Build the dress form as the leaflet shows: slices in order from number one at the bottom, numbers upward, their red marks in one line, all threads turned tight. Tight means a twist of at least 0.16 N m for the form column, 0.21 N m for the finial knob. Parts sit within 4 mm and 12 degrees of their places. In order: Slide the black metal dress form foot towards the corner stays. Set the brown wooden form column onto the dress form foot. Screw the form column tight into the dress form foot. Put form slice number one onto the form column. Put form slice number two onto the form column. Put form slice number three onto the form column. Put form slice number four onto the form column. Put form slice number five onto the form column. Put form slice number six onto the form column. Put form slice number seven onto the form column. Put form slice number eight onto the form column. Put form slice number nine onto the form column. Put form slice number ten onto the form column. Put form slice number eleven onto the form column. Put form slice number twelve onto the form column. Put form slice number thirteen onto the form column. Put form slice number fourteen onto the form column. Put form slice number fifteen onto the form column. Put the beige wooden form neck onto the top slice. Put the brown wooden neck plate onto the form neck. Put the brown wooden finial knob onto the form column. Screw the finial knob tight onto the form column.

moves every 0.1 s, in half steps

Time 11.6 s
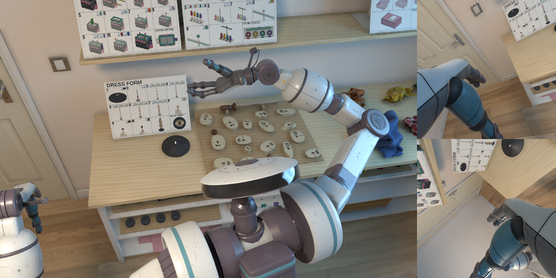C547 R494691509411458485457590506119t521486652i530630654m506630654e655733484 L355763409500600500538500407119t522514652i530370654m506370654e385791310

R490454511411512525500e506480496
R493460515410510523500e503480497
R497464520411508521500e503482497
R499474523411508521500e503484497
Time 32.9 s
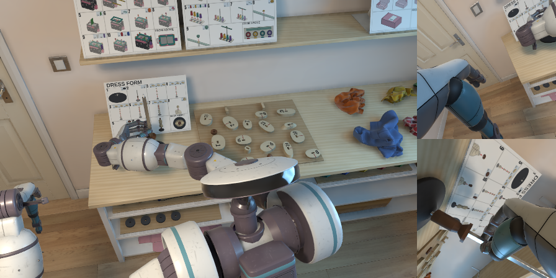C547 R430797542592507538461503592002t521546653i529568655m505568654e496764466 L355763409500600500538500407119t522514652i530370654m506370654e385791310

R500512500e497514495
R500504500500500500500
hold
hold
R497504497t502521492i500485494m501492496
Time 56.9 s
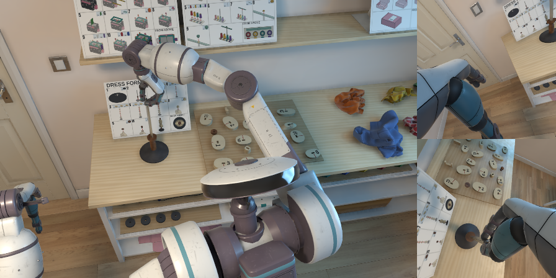C547 R434750542455589507588545487004t520543653i529571655m507565652e532693487 L355763409500600500538500407119t522514652i530370654m506370654e384791310

R501500498500494500500t503509497i500491497
R500500500500488500500t501503499i500497499
R501500503499472502500t500499500i500501500
R503500505499452502500m500501500
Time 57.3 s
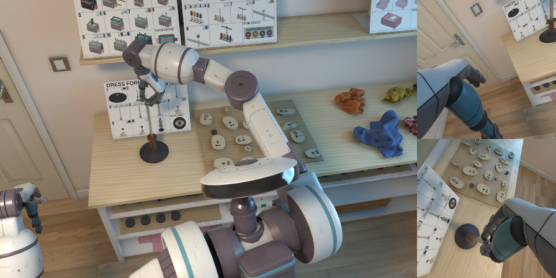C547 R435750542455589500589545500006t520542653i530572655m507565652e533693488 L355763409500600500538500407119t522514652i530370654m506370654e384791310

R502500507499426502500t500499500i500501500m500502500e524498510
R501500511499408502500t500499500i500501500
R498500512499400502500t500497500i500503500m500504500
R496502511500398500500t500493500i500508500m500510501e518506510
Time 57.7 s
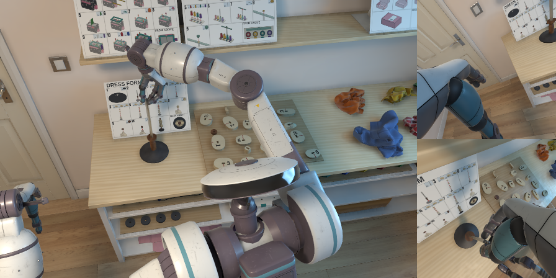C547 R435750542462589475575546547010t520540653i530573655m507567652e537694490 L355763409500600500538500407119t522514652i530370654m506370654e384791310

R494500511502396501500t501494500i500508500m500511502e514504509
R492498510501396503500t501497500m500509502e509510510
R493500508499398502500t501500500i500501500m499505501e503518509
R491500508499398502500e497522508
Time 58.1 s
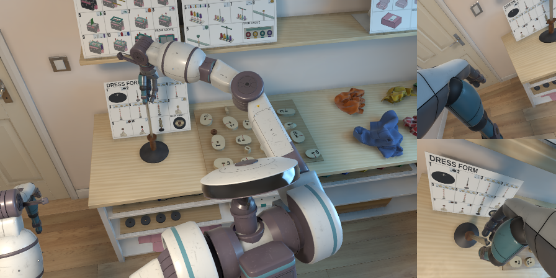C547 R435750543489589455523546586024t521535653i530581655m506579654e537697491 L355763409500600500538500407119t522514652i530370654m506370654e384791310

R488500504501398503500e494522506
R487502502501398503500e484522503
R487502500500398500500e476524496
R488498498500398500500e473524493
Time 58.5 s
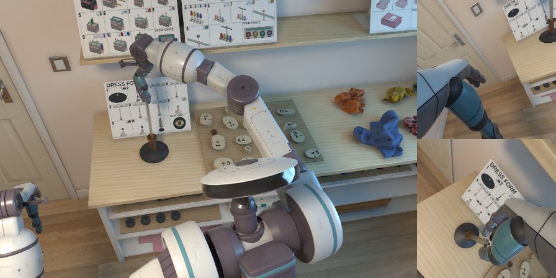C547 R434750544522589460458546578024t521536653i530580655m506580654e534701491 L355763409500600500538500407119t522514652i530370654m506370654e384791310

R489500494499398502500e468526495
R492502493499398502500e468524494
R494500492500398500500e462520487
R494500492500404500500e461516485
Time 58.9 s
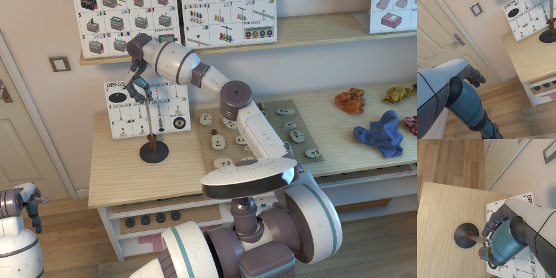C547 R433750544544589490413545521024t521536653i530580655m506580654e527706489 L355763409500600500538500407119t522514652i530370654m506370654e384791310

R496502494498438499500
hold
hold
R502500501500500500500
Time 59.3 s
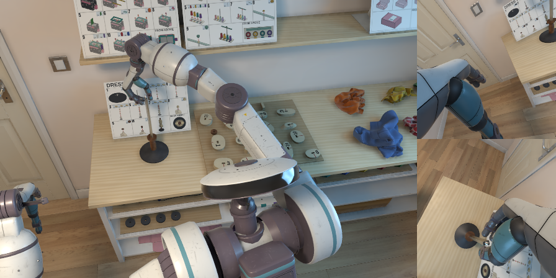C547 R432750544545589497411545505024t521536653i530580655m506580654e523708488 L355763409500600500538500407119t522514652i530370654m506370654e384791310

hold
hold
R497498497500486500500t500502500i500497500m500499500
R497498497501476498500t500505500i500494499m500495500
